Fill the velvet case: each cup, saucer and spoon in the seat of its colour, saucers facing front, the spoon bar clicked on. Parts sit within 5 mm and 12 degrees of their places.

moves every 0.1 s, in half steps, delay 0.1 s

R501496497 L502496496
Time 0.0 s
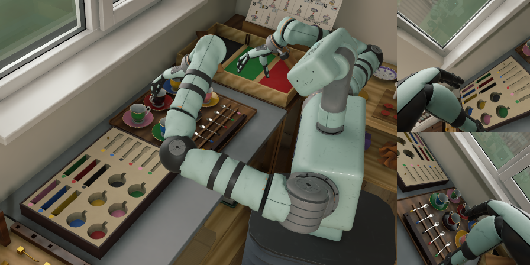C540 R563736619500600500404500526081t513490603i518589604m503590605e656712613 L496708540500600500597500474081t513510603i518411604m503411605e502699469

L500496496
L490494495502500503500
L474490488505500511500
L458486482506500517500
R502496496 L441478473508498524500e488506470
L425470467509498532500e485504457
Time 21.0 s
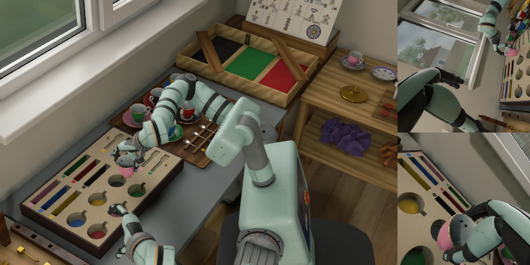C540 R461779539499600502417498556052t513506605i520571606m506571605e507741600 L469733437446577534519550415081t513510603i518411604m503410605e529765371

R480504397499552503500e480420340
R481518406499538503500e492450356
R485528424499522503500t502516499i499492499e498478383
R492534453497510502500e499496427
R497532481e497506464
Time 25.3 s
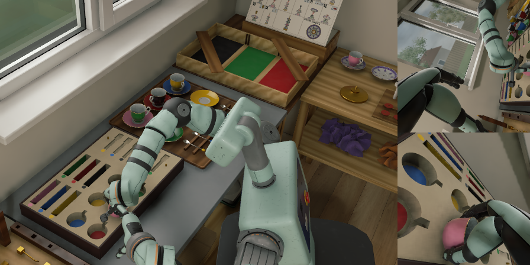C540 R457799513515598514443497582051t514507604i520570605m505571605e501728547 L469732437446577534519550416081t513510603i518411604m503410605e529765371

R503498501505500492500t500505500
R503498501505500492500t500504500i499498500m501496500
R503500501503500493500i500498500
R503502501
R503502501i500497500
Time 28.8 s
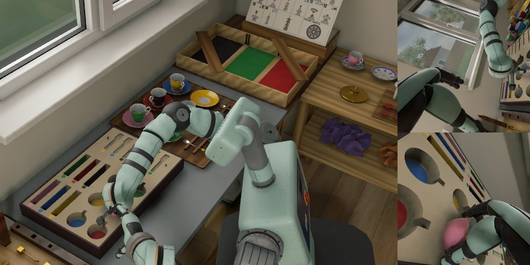C540 R456799514521596518442497582074t513498606i520584605m506585606e500730544 L469732437446577534519550416081t513510603i518411604m503410605e529765371

R510496501490492511500t499485496
R510494501489492512500
R508492502489494512500t498494498
R506492506489494512500t500506502
R504492507489494512500t500509503
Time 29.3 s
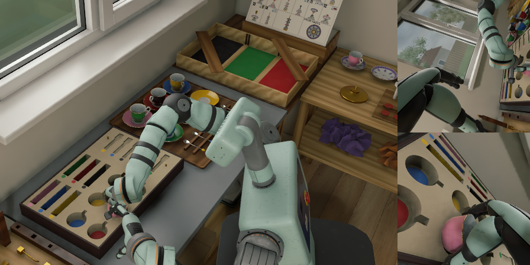C540 R457798513511599510438499578081t512485602i520584605m506585606e501726552 L469732436446577534519550416081t513510603i518411604m503410605e529766371

R503492505489494512500
R505492504489494512500
R505492504489494512500
R506492506489494512500
R506492506489494512500
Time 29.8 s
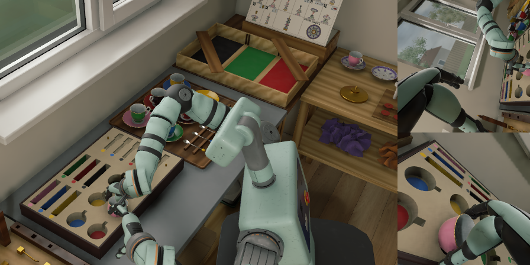C540 R457797514499600499433500574079t513493604i520584605m506585606e502724560 L469732437446577534519550416081t513510603i518411604m503410605e529765371

R505492504490494511500
R505494504492494510500
hold
R501496502
Ri500499500
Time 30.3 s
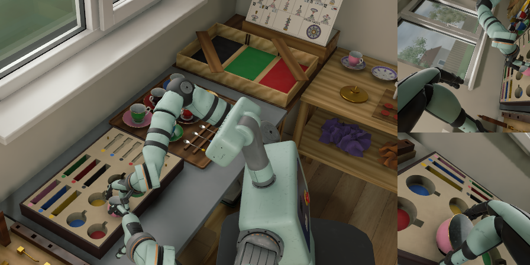C540 R458796515491599491429500571079t513494604i520584605m506585606e503723566 L469732437446577534519550416081t513510603i518411604m503410605e529765371

Rt500506500i500494500m499495500
Rt500512500i500488500m499489500
Rt500511500i500489500m500489500
Rt500505500i500501500m500498500
Rt500504500i500498500m500498499
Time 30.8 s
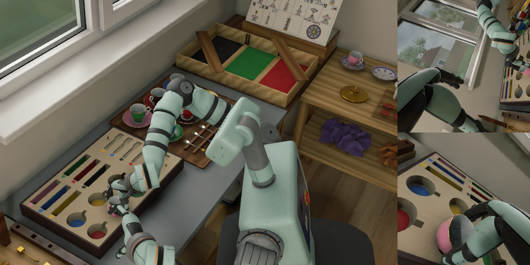C540 R458796515491599491430500571059t513503605i520574605m505576606e503723566 L469732437446577534519550416081t513510603i518411604m503410605e529765371

Rt500509500i500494500m500496499
Rt501515499i500489500m500491499
hold
R504492502t501515499
R504486502i499491500m500493500
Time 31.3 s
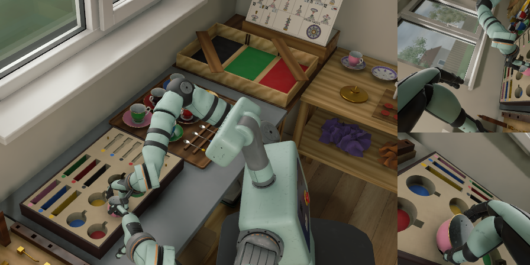C540 R457796515491599491430500571054t513506605i520573606m505573605e503723566 L469732437446577534519550416081t513510603i518411604m503410605e529765371

R504482502i499491499m500493499
R503482505
R503486505
hold
hold
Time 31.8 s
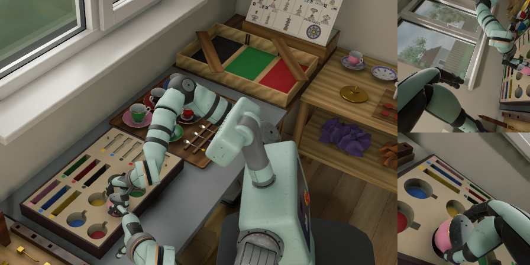C540 R458793515491599491430500571054t513506605i520572605m505572605e504721567 L469732437446577534519550416081t513510603i518411604m503410605e529765371

hold
R502496499504500495500
R501496497508500490500
R499496498511500488500
R499496498511500488500
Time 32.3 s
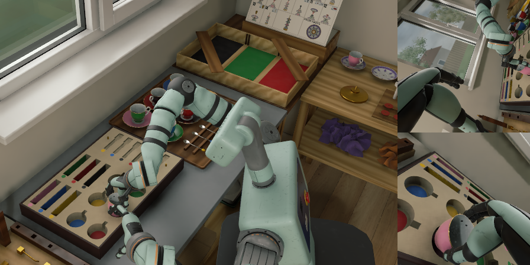C540 R458792515496600495430500571054t513506605i520572605m505572605e503721565 L469732437446577534519550416081t513510603i518411604m503410605e529765371

R499496498511500488500
R501496497511500488500
R501496497511500488500
R501498497510500489500
R502508499506500494500
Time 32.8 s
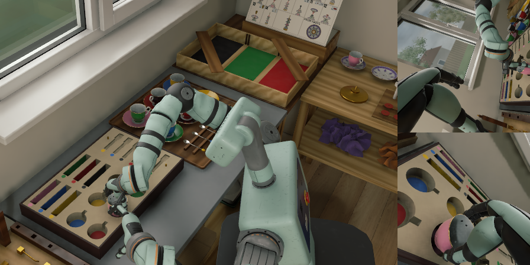C540 R457792514508599507430500571054t513506605i520572605m505572605e503722558 L469732437446577534519550416081t513510603i518411604m503410605e529765371

R503518501
R501518502500500500500
R503514501
R503506501500500500500
hold
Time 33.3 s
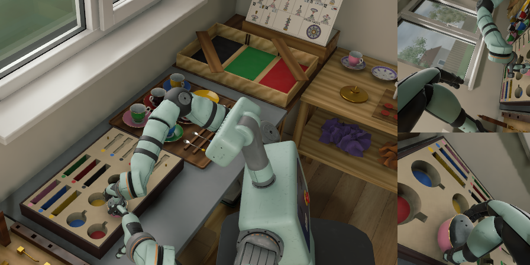C540 R457797514509599509430500571053t513506605i520572605m505572605e501725556 L469732437446577534519550416081t513510603i518411604m503410605e529765371

hold
hold
R501496502
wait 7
Rt501511500i499495500m500496500
Rt500503500i500498500m500499500
Rt500499500i500501500m500501500
Rt500499500i500501500m500501500
Rt500498500i500502500m500502500
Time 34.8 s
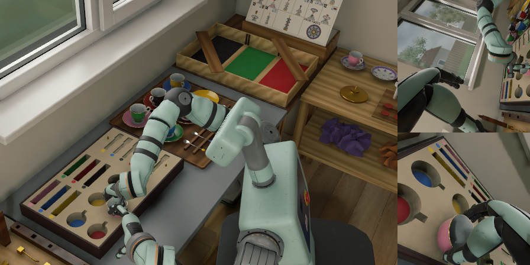C540 R457796514510599509430501571056t512505605i520573605m505574605e501725556 L469732437446577534519550416081t513510603i518411604m503410605e529765371

Rt500498500i500503500m500503500
Rt500494500i500507500m500506500
Rt500493500i500508500m500507500
hold
hold
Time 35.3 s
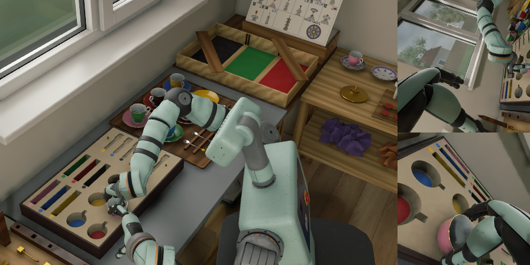C540 R457797514510599509430501571070t512498605i520581605m505580605e501725556 L469732437446577534519550416081t513510603i518411604m503410605e529765371

R503492501t500497500i500503500m500504500
R504476502
R504460507
R506452517
R509456537
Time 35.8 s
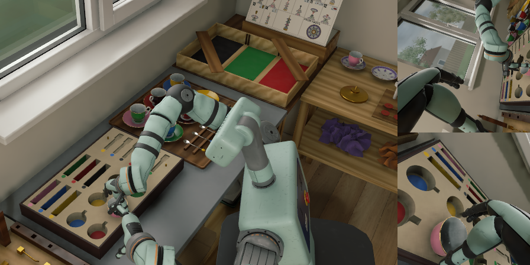C540 R457791515509599509430501571078t512494605i520585605m505585605e503722556 L469732437446577534519550416081t513510603i518411604m503410605e529765371

R511468571500504500500
R516482601500508500500
R520490618500512500500
R521496624498518501500e527502596
R521500624498522501500
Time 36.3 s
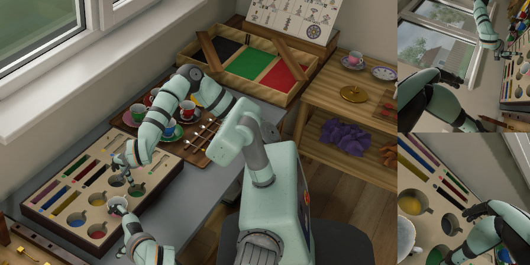C540 R461785538509599507435501576078t512494605i520585605m505585605e509716575 L469732437446577534519550416081t513510603i518411604m503410605e529765371

R522500625499522503500
R522498625499524503500
R522500625499524503500
R521500624501524502500
R519500625501524502500
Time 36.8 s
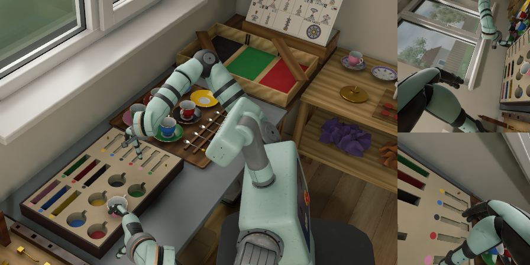C540 R466786572507600503452501588078t512494605i520585605m505585605e521717600 L469732437446577534519550416081t513510603i518411604m503410605e529766371

R521500627499524503500
R523500627500524504500
R522500625502524503500
R521500627502524503500
R521500627502524503500
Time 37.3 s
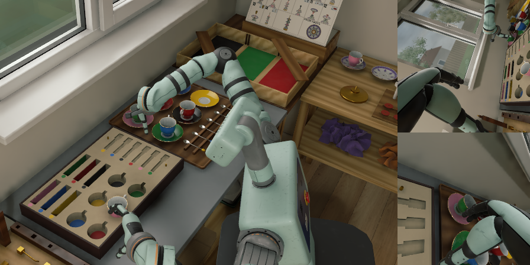C540 R470786606505600500473501596078t512494605i520585605m505585605e537724618 L469732437446577534519550416081t513510603i518411604m503410605e529766371

R522500625500524504500
R521500624500524504500
R522500625502524503500
R522500625502522503500
R521500624502518503500
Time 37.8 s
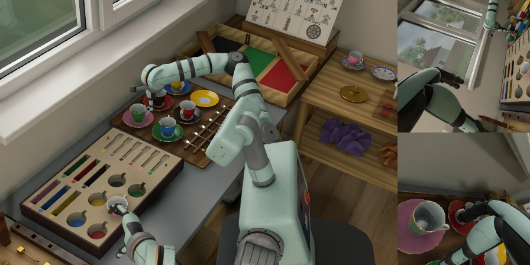C540 R475787640502600499495501600078t512494605i520585605m505585605e549733627 L469732437446577534519550416081t513510603i518411604m503410605e529766371

R521500617504514502500
R519500601504510502500
R514504574
R508506547
R505502523
